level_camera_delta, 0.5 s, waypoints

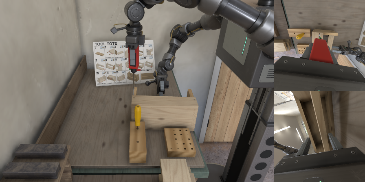R 147 629 1037, -5 9 -100, 0 100 9, 62. L -10 369 898, 0 100 0, 20 0 98, 42. Base. Camera 741, 0 51 86, 100 -1 0

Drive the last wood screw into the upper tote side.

R500500501 L500499501500500500490 B500500500
